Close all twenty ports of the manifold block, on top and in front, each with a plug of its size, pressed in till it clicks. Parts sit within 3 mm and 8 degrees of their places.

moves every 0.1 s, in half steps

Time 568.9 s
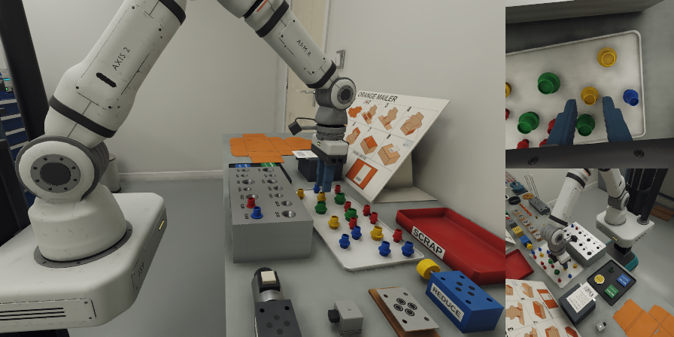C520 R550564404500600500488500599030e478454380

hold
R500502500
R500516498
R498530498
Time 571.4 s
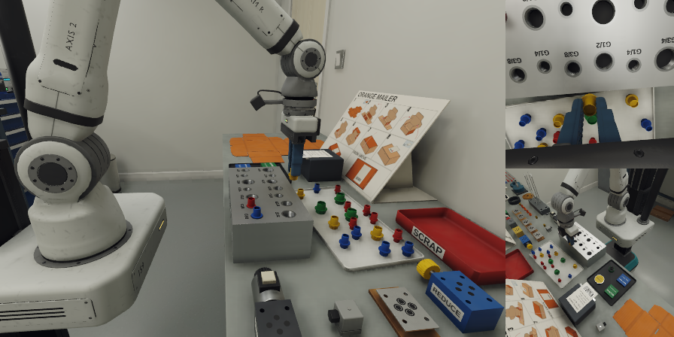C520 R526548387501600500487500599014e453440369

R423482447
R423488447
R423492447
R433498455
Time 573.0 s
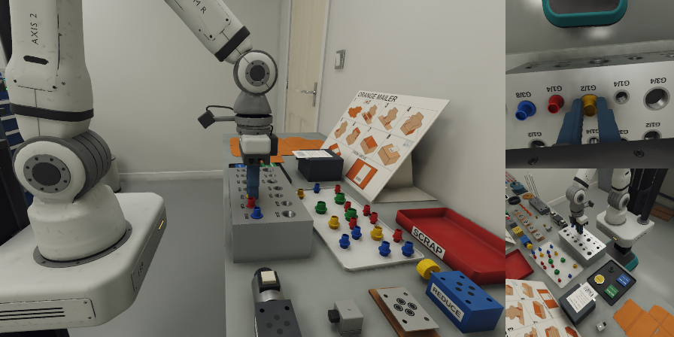C520 R505555372500600500487500599015e436436363

hold
hold
R500508500
R500502500500500502510
hold
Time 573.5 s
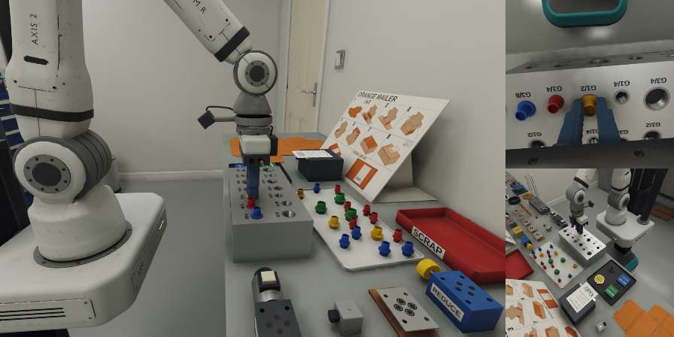C520 R505555372500600500487500599014e436436363

hold
hold
R500496498
R500478498
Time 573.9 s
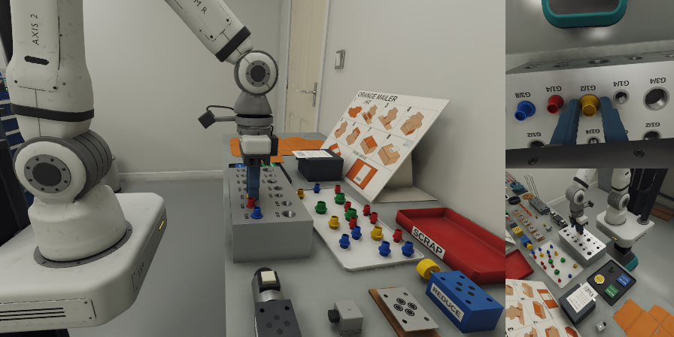C520 R505555372500600500487500599024e436436363

R506458501
R539464500500502498500
R576484500500504500503
R594504501500508502500
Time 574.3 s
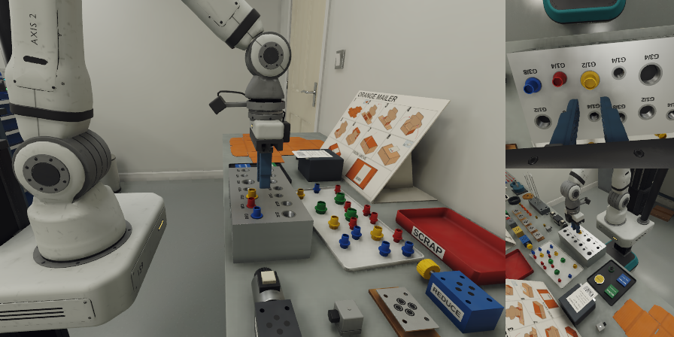C520 R513548372500600500489500599027e439436363

R594514501500510500500
R592522501500508498500
R592526501500508498500
R590530499500510500500
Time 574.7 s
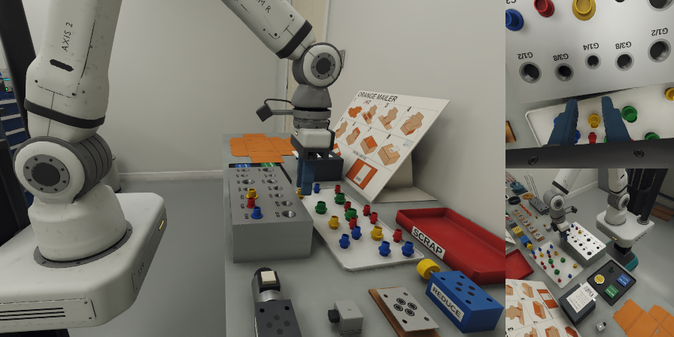C520 R531552373500600500495500600027e458441365

R588530500500510500500
R588534500500508498500
R584538501500508498500
R567538500500508498500
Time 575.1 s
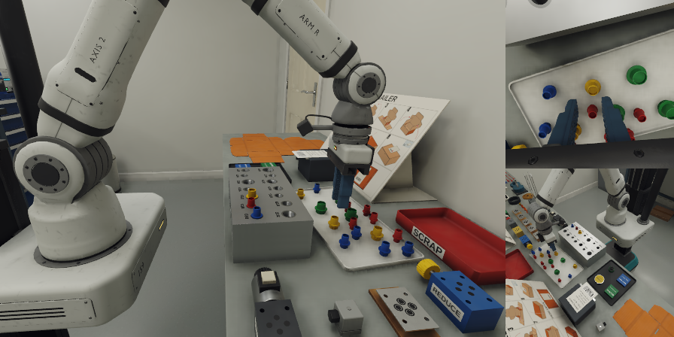C520 R552560373499600500502500600027e476450366

R549534500500506498500
R524520499
hold
hold
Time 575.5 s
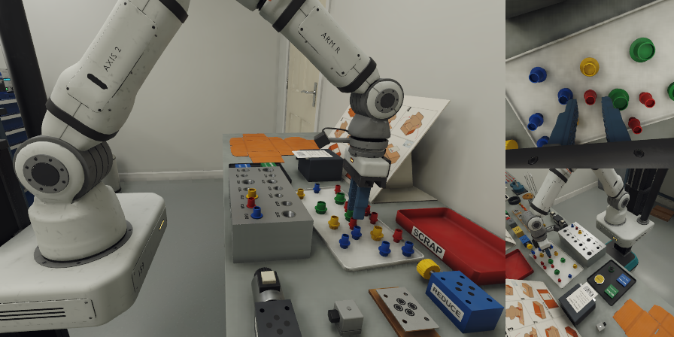C520 R559565373500600500505500600027e483455366

hold
R500516502
R500530502
R500530500
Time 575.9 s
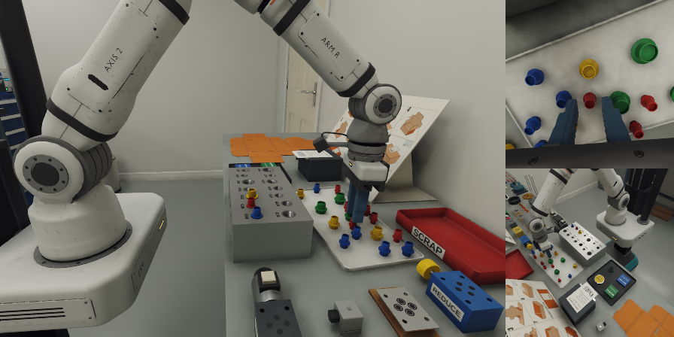C520 R559568373500600500505500600027e484456366

R500518500
R498508500
hold
hold
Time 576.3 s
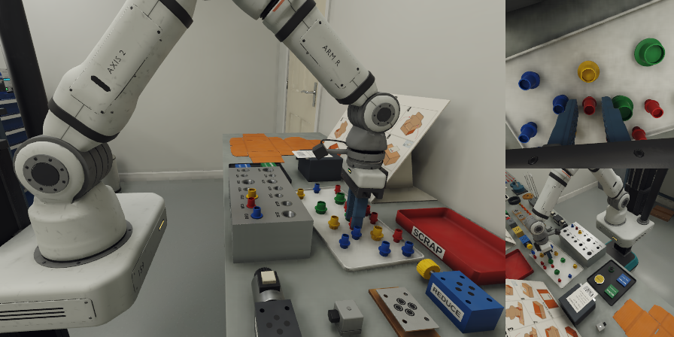C520 R559570373500600500505500600027e485457367

R500500500500500500473
hold
hold
hold
hold
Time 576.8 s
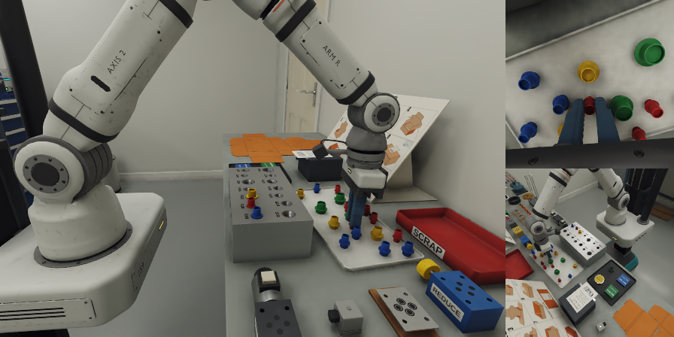C520 R559570373500600500505500600012e485457367

hold
R498496500
R488474501
R472450504500496500500
